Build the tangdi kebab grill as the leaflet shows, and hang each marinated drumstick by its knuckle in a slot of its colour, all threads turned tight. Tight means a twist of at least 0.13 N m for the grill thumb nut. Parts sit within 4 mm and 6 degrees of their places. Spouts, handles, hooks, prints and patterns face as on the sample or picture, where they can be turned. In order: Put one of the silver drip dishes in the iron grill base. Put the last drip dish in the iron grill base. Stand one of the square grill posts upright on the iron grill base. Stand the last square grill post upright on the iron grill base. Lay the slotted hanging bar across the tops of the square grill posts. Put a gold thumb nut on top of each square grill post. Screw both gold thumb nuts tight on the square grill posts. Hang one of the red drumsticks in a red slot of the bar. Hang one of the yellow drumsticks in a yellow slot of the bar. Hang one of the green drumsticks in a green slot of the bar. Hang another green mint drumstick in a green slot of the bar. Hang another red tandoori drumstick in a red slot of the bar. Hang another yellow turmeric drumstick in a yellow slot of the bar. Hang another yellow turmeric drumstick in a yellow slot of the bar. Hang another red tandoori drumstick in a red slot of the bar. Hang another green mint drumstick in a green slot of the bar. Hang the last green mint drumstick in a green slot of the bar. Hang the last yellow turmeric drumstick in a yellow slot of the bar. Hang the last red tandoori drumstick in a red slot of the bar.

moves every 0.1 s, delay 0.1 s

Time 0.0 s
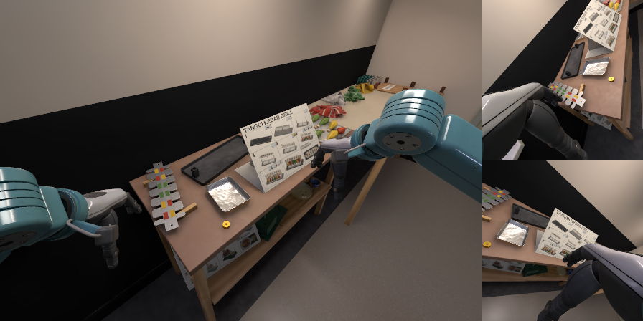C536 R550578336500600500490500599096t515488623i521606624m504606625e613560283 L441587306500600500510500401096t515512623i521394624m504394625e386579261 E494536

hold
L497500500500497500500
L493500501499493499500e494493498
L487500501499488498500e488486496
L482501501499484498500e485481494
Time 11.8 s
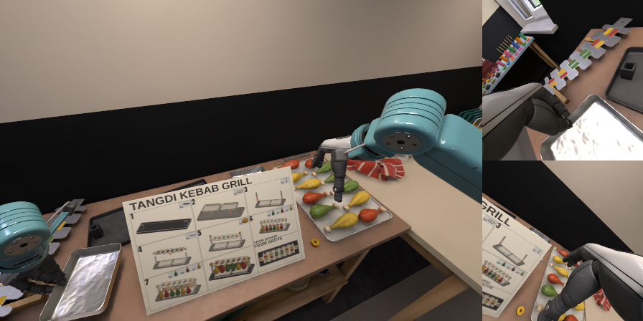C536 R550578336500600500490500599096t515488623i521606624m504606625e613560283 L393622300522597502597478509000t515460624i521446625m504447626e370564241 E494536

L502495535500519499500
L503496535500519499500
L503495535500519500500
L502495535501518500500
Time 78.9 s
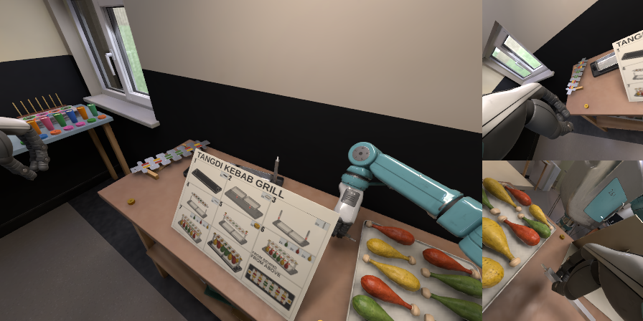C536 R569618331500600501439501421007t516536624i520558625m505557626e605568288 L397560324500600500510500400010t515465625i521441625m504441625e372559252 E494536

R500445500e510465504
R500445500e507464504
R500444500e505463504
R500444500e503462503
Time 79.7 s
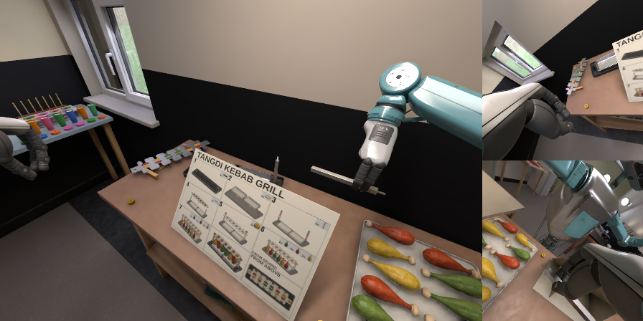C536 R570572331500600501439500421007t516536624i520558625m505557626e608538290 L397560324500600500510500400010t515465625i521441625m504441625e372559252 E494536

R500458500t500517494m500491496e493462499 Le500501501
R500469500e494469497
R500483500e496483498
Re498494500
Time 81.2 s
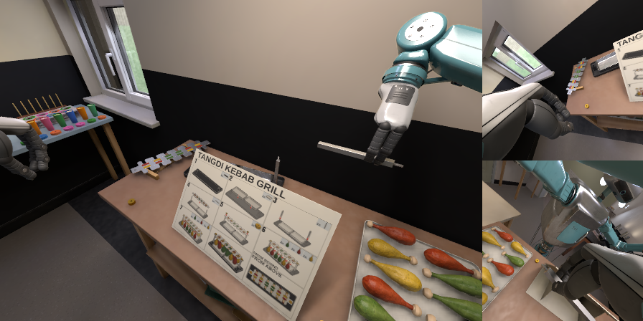C536 R569558331500600500439500421007t515535624i520557625m504557626e605525290 L397560324500600500510500400010t515465625i521441625m504441625e372559252 E494536

Ri500490496m500491495 B507518496
B508521496
B510524495
B511527494
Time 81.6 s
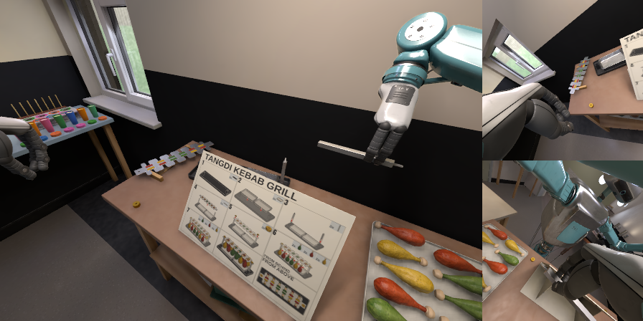C536 R569558331500600500439500421007t515535624i521557625m504556625e605525290 L397560324500600500510500400010t515465625i521441625m504441625e372559252 E494536

B513531493
B514535493
B516538492
B517541491
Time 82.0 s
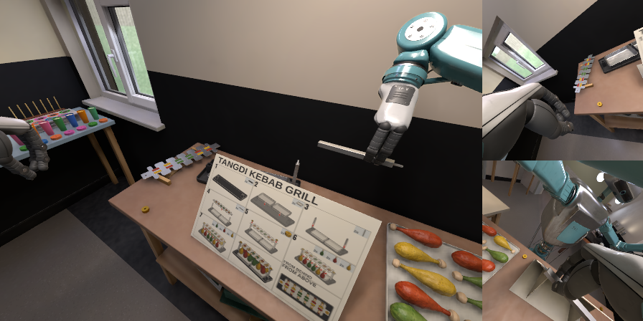C536 R570558331500600500439500421007t515535624i521557625m504556625e605525290 L397560324500600500510500400010t515465625i521441625m504441625e372559252 E494536

B518544490
B519547490
B520550490
B521553489
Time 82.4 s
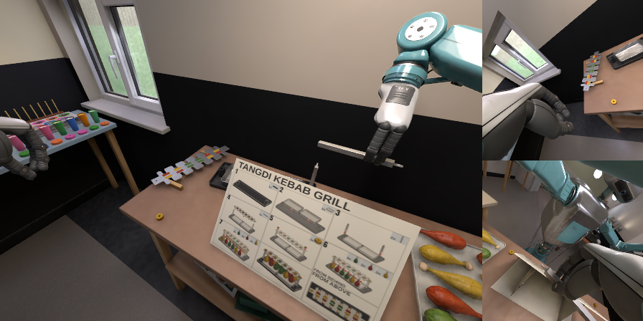C536 R569558331500600500439500421007t515535624i521557625m504556625e605525290 L397560324500600500510500400010t515465625i521441625m504441625e372559252 E494536

B523555488
B524557488
B524559488
B525561487
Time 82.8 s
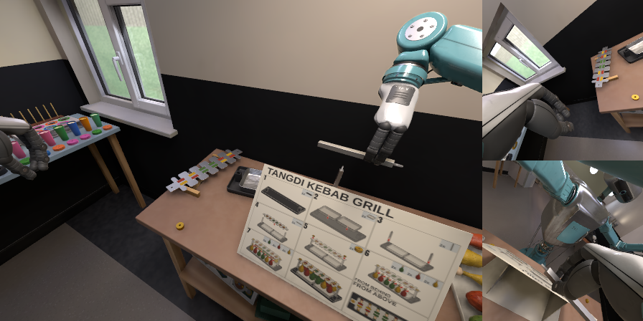C536 R569558331500600500439500421007t515535624i521557625m504556625e605525290 L397560324500600500510500400010t515465625i521441625m504441625e372559251 E494536

B526563486
Rt499517494m501490494 B527564486
B527566486
B528567486
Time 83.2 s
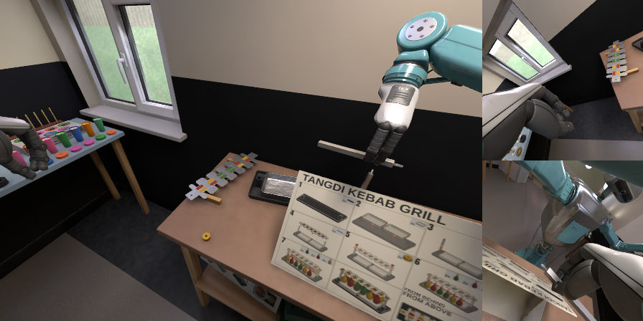C536 R569558331500600500439500421007t515535624i521557625m504556625e605525290 L397560324500600500510500400010t515465625i521441625m504441625e372559252 E494536

B528568486
B528568486
B528569485
B529570485
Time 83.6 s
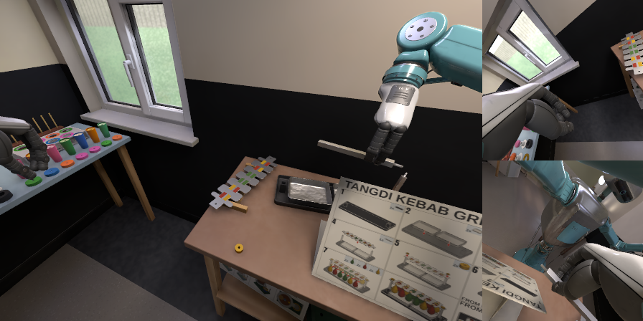C536 R570558331500600500439500421007t515535624i521557625m504556625e605525290 L397560324500600500510500400010t515465625i521441625m504441625e372559252 E494536

B529570485
B529569485
B529569485
B529569485
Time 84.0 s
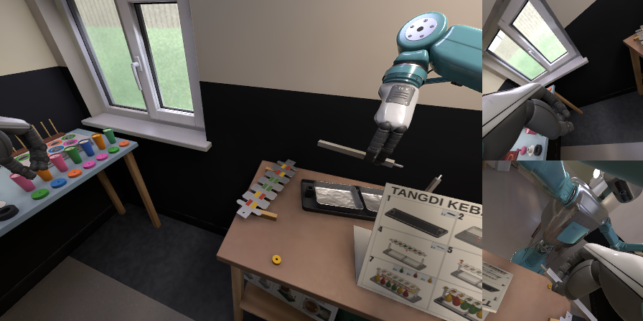C536 R570558331500600500439500421007t515535624i521557625m504556625e605525290 L397560324500600500510500400010t515465625i521441625m504441625e372559252 E494536

B528568486
B527567486
B527566486
B527565486
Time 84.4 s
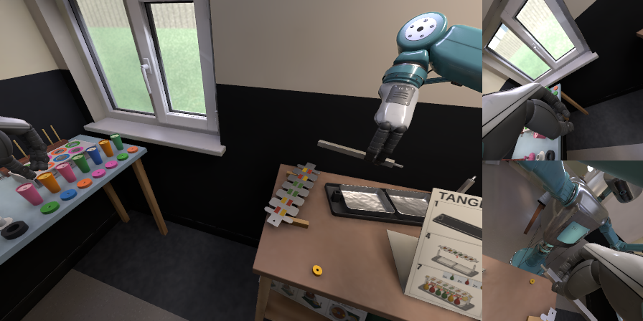C536 R570558331500600500439500421007t515535624i521557625m504556625e605525290 L397560324500600500510500400010t515465625i521441625m504441625e372559252 E494536

B526563487
B525561487
B525559487
B524558487
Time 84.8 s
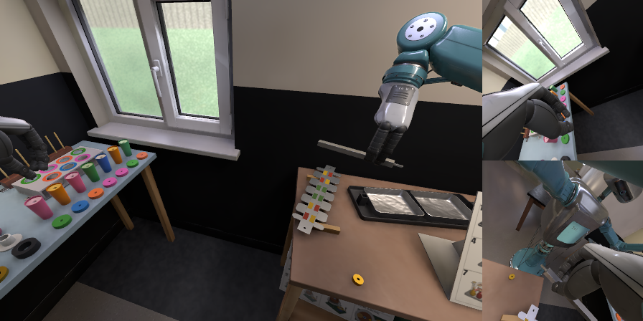C536 R570558331500600500439500421007t515535624i521557625m504556625e608525289 L397560324500600500510500400010t515465625i521441625m504441625e375559250 E494536

B523555488
B521553489
B520550490
B519548490
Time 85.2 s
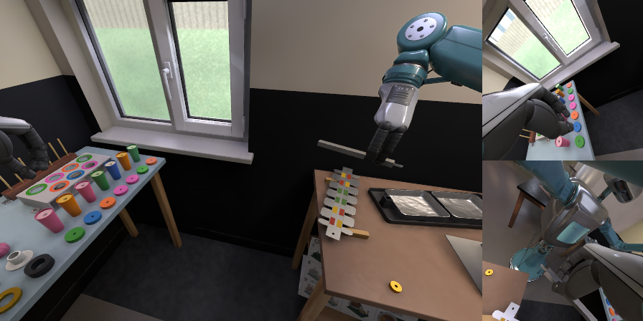C536 R570558331500600500439500421007t515535624i521557625m504556625e605525290 L397560324500600500510500400010t515465625i521441625m504441625e372559252 E494536

B519545490
B517541491
B516538492
B514535493
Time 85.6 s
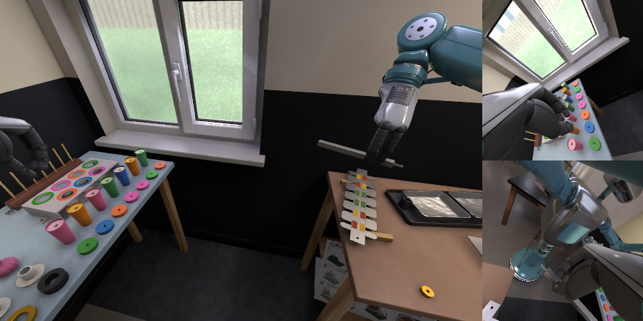C536 R570558331500600500439500421007t515535624i521557625m504556625e607525289 L397560324500600500510500400010t515465625i521441625m504441625e374559251 E494536

B513532493
B511529494
B510525495
B509521496
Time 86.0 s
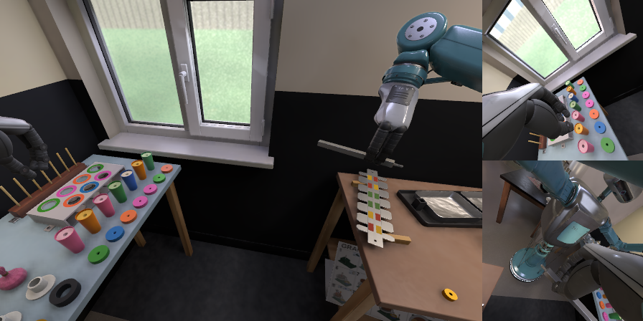C536 R570558331500600500439500421007t515535624i521557625m504556625e606525290 L397560324500600500510500400010t515465625i521441625m504441625e372559252 E494536

B507517496
B505514497
B504510498
B503506499
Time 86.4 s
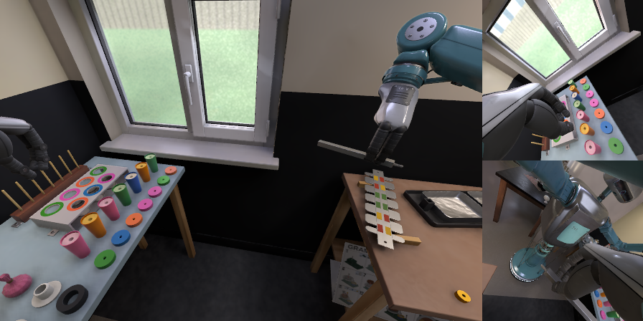C536 R570558331500600500439500421007t515535624i521557625m504556625e606525290 L397560324500600500510500400010t515465625i521441625m504441625e372559252 E494536

hold
hold
hold
hold
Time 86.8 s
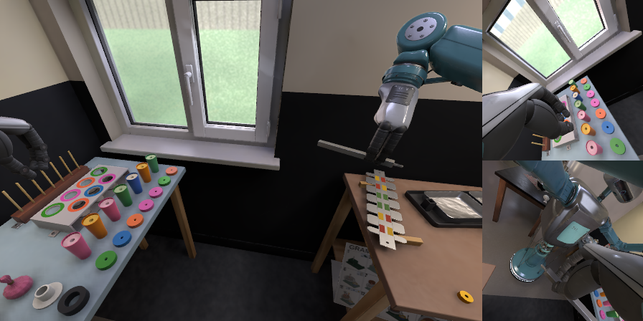C536 R569558331500600500439500421007t515535624i521557625m504556625e605525290 L397560324500600500510500400010t515465625i521441625m504441625e372559252 E494536

hold
hold
hold
R505502501502501496500
R510504503504503492500
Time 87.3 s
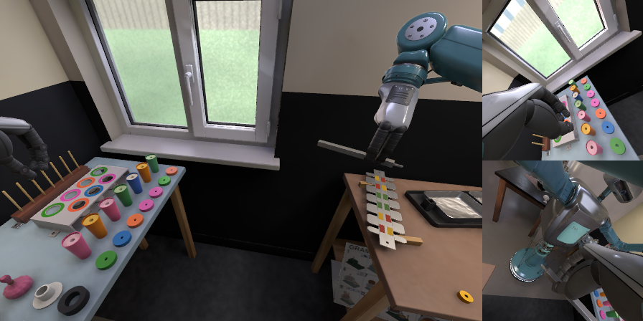C536 R570558331502600501438502421007t515535624i521557625m504556625e605524289 L397560324500600500510500400010t515465625i521441625m504441625e372559252 E494536

R516506505506504488500
R519508506508505485500
R521509506509506484500
R521509507509506483500
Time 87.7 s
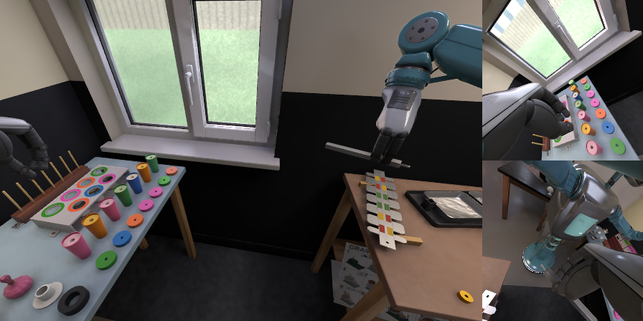C536 R577561334519598509436520426007t515535624i521557625m504556625e608524287 L397560324500600500510500400010t515465625i521441625m504441625e372559252 E494536

R521509507508505483500
R521510507508503483500
R522510507508502482500e503497496
R522510507508501482500e503496495
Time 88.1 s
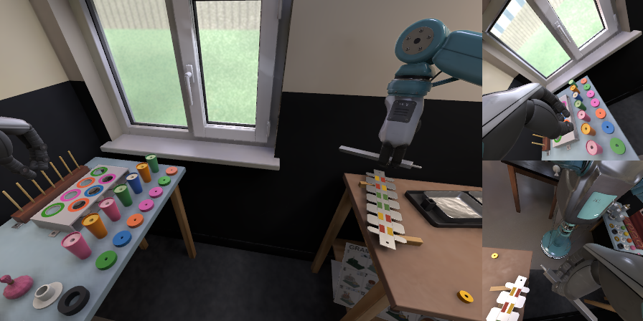C536 R589565337546586520440547435007t515535624i521557625m504556625e609523286 L397560324500600500510500400010t515465625i521441625m504441625e372559252 E494536

R521510507507500482500i500492497m501489494
R521511506507499482500
R522511507507498482500
R522511507506497482500
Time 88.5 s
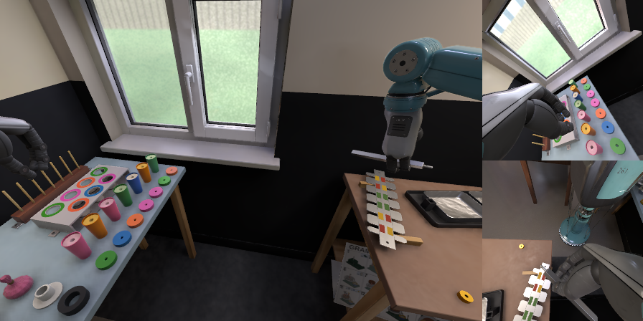C536 R597568340564572527454565439007t515535624i522557625m505556625e610523285 L397560324500600500510500400010t515465625i521441625m504441625e372559252 E494536

R522511506505496482500
R522511506504495481500
R522511506504494482500
R521511507503493482500
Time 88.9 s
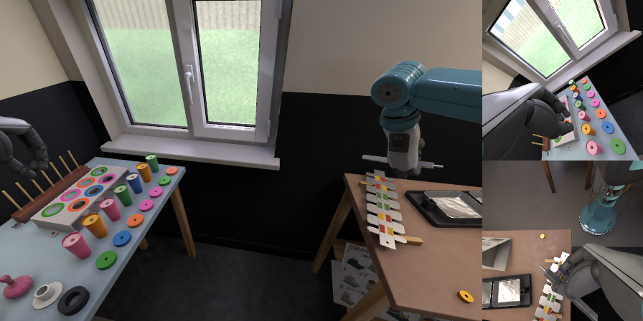C536 R607572343579550536477578442007t515535624i522557625m505557625e611525285 L397560324500600500510500400010t515465625i521441625m504441625e372559252 E494536

R522511506503492482500e500502501
R522510506502492482500
R522510506501491483500
R522511506500491483500
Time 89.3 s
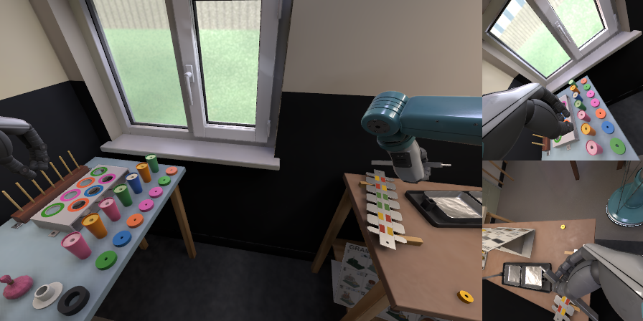C536 R617576347584527546504583444007t515535624i522557625m505557625e611527285 L397560324500600500510500400010t515465625i521441625m504441625e372559252 E494536

R522511506500490484500
R521510505499490484500
R521509505498489484500t501517494e507515496 Le500499500
R521509505498490485500e509517494
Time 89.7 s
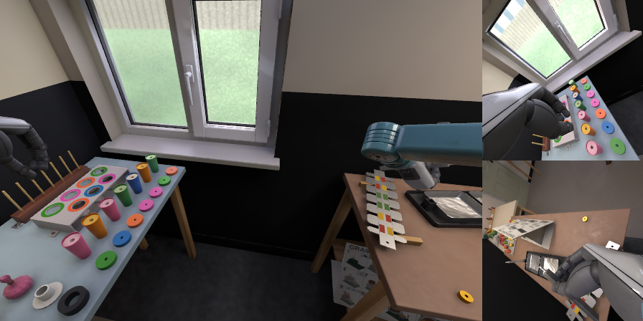C536 R626579349581508558532578446007t515535624i522557625m505556625e613531284 L397560324500600500510500400010t515465625i521441625m504441625e372559252 E494536

R514506503499494490500e506512496
hold
hold
hold
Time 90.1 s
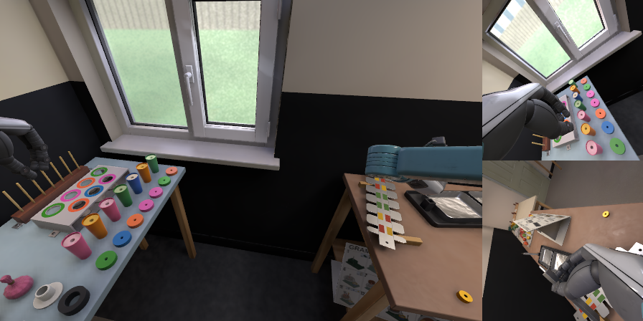C536 R630581351577500564545572447007t515535624i522557625m505556625e615534283 L397560324500600500510500400010t515465625i521441625m504441625e372559251 E494536

hold
R509504502498495494500e506507494
R518507504497490488500e510516491
R523510505495488486500e513520487
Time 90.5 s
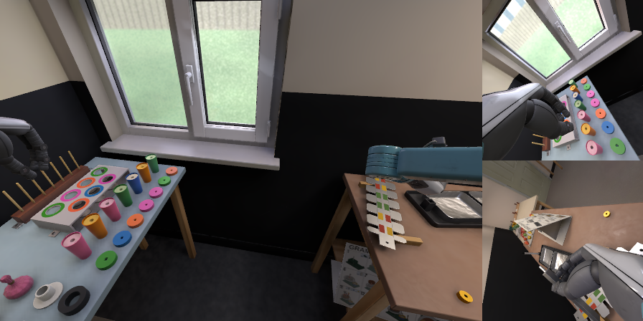C536 R633582352574497568551569448007t515535624i522557625m505556625e617538282 L397561324500600500510500400010t515465625i521441625m504441625e372559251 E494536

R522509505495488486500e512521487
R522508505495488485500e512520485
R522508505495488485500e511517484
R522508505494488486500e511515483
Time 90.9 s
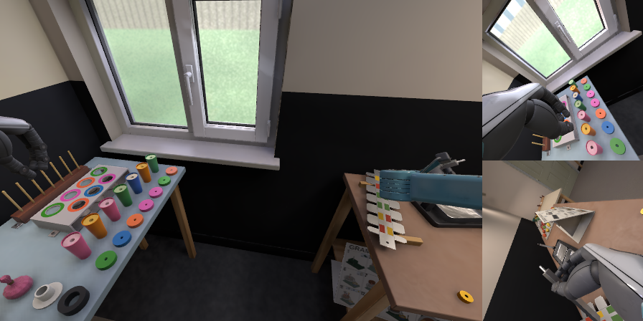C536 R641585354559488580572552454007t515535624i522557625m505556625e621545276 L397560324500600500510500400010t515465625i521441625m504441625e372559251 E494536

R522507505493487487500e511512482
R521507505492487487500t502517494
R521507505492488487500
R521507504492488487500e507506486
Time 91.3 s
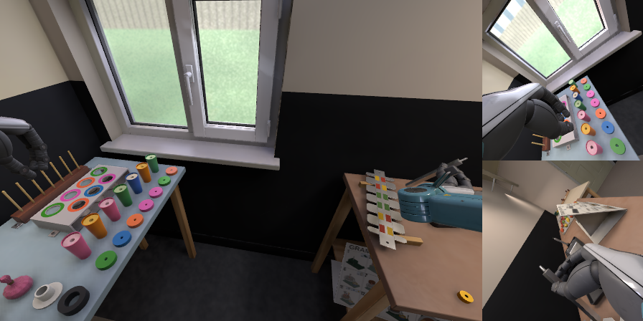C536 R650588357541487590588532464007t515535624i522557625m505556624e625549270 L397560324500600500510500400010t515465625i521441625m504441625e372559251 E494536

R521506505491487488500
R521506505491488488500
R521506505491488488500e505504489
R520506505491488488500e504505491
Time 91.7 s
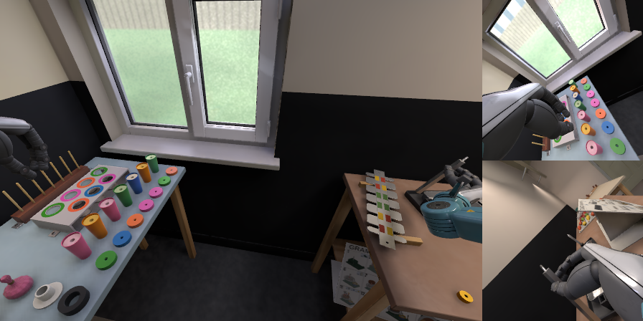C536 R658591360523493597597512478007t516534625i522557625m505556624e627551265 L397560324500600500510500400010t515465625i521441625m504441625e372559252 E494536

R520505505491489489500
R516504504493491491500
R511503503494493494500
R506502502497496497500
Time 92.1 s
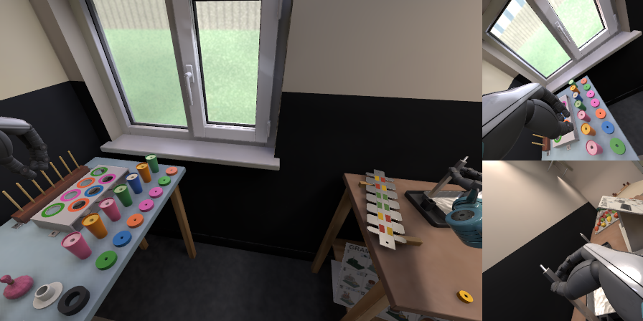C536 R665594362508502600600495492007t516534625i522557625m505555624e628552263 L397560324500600500510500400010t515465625i521441625m504441625e372559252 E494536

hold
hold
hold
hold
hold
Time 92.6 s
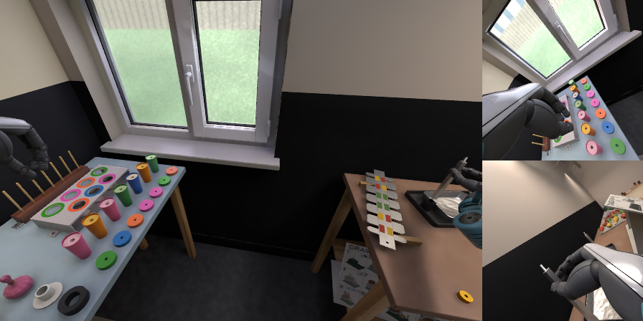C536 R666594362505504600600494495007t516534625i522557625m505555624e628552263 L397560324500600500510500400010t515465625i521441625m504441625e372559251 E494536

hold
R500500500
R501503500
R501505501
R502505502
R502505501
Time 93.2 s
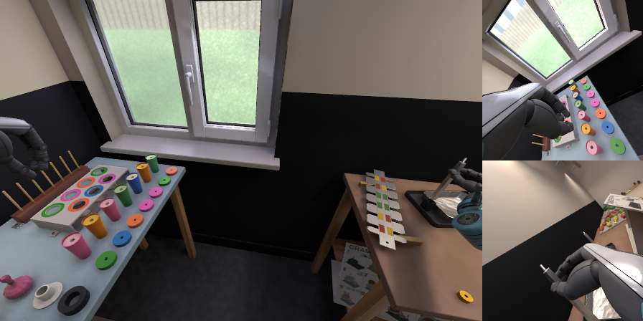C536 R666596363505504600600494495007t516534625i522557625m505555624e627553264 L397560324500600500510500400010t515465625i521441625m504441625e372559251 E494536

R502506500
R501506500
R500506501e499507500
R500506500t500518494m500491496e499506500
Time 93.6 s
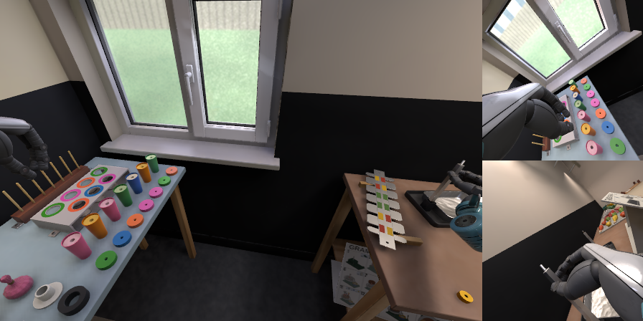C536 R666598363505504600600494495007t516534625i522557625m505555624e627555265 L397560324500600500510500400010t515465625i521441625m504441625e372559251 E494536

R501505499
R500504500
hold
hold
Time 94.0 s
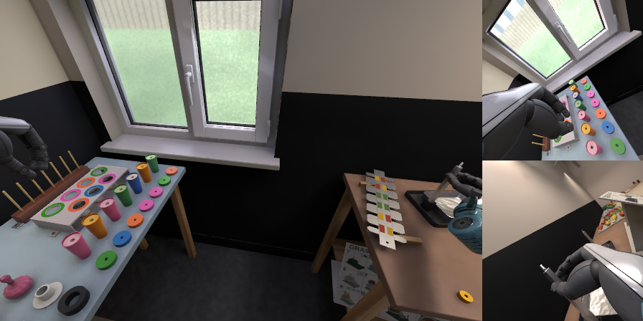C536 R667600363505504600600494495007t516534625i522557625m505555625e626556266 L397560324500600500510500400010t515465625i521441625m504441625e372559252 E494536

hold
R499506499501499499500
R498513498502499498500
R498517498502499498500
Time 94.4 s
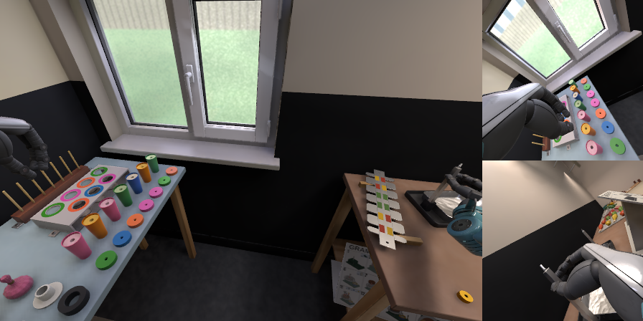C536 R666603362504502600600493496007t516534625i522557625m505555625e625558267 L397560324500600500510500400010t515465625i521441625m504441625e372559252 E494536

R498516498502499498500
R498514498
R499511499t499514496i499494498m500493496
Rt500505499i500498500m500497499
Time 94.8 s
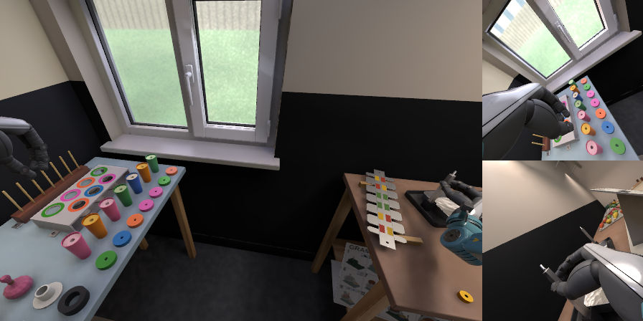C536 R666608361503500600600491497007t516535625i522557625m505556625e622562270 L397560324500600500510500400010t515465625i521441625m504441625e372559252 E494536

R500502500500500500500t500499500i500501500m500501500
Rt500499500m500501500
R500500500t500498500i500502500m500502500
Rt500498500i500502500m500502500
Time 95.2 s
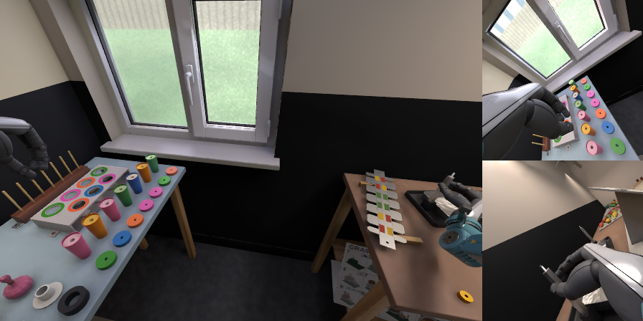C536 R666609362503500600600491497012t516532625i522559625m505558625e622563270 L397560324500600500510500400010t515465625i521441625m504441625e372559252 E494536

Rt500495500i500506500m500506500
Rt500492499i500509500m500510500
Rt499494499m499509500
hold
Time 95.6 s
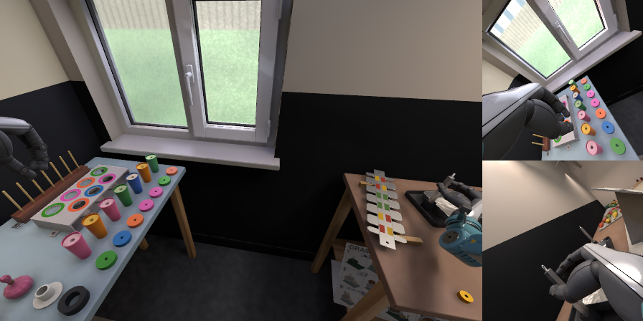C536 R666609362503500600600491497026t516526624i522567625m505566625e622563270 L397560324500600500510500400010t515465625i521441625m504441625e372559252 E494536

hold
Ri499501500
R500499499
R500496492
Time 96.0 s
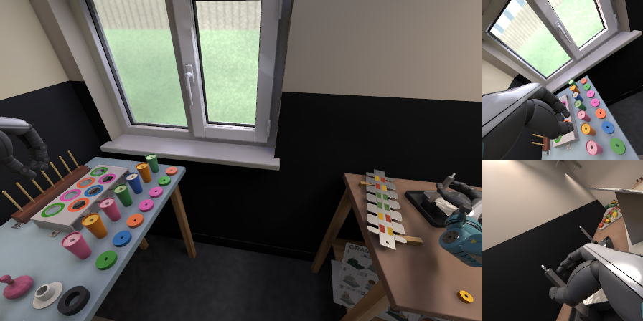C536 R666609361503500600600491497029t515525624i521569625m504568625e622563270 L397560324500600500510500400010t515465625i521441625m504441625e372559251 E494536

R499491483
R499481477
R499474476
R500475482
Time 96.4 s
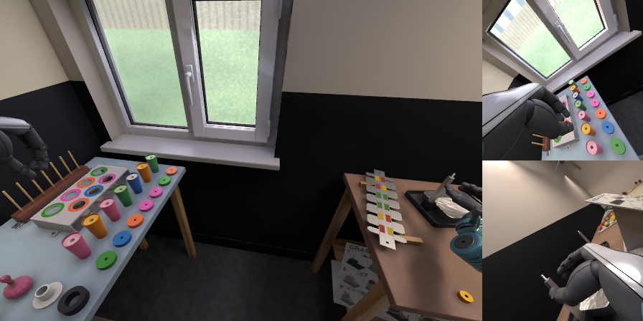C536 R665602353504501600600491496029t515525624i521569625m504568625e629555260 L397560324500600500510500400010t515465625i521441625m504441625e372559252 E494536

R500480490
R499489496
R500496499
hold
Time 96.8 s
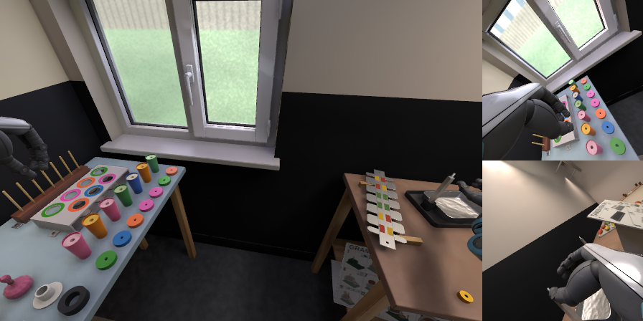C536 R665596350503501600600491497029t515525624i521569625m504568625e631552254 L397560324500600500510500400010t515465625i521441625m504441625e372559252 E494536

hold
hold
hold
hold
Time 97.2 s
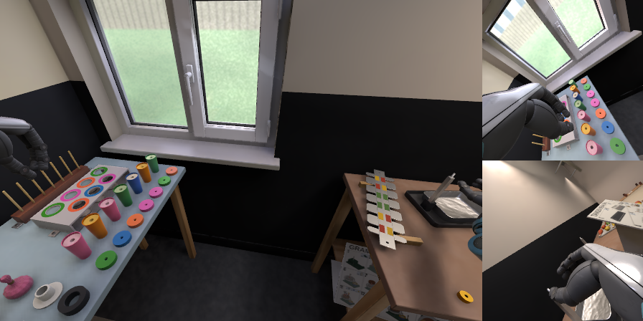C536 R665596350503500600600491497029t515525624i521569625m504568625e631552254 L397560324500600500510500400010t515465625i521441625m504441625e372559252 E494536

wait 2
Lt500502500i500497501
Lt500511502i501486503m500492502
Lt500527502i502473503m501477503
Lt500539499i502461499m502465502
